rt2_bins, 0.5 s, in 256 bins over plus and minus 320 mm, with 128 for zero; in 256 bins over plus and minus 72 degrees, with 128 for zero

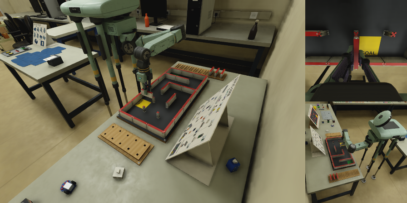R 526 -230 841, 0 0 -100, 0 -100 0, 11. Base. Camera 1021 -807 1382, -48 60 -64, 82 57 -7

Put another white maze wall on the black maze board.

0 128 128 115 128 128 128 255 128 128 128
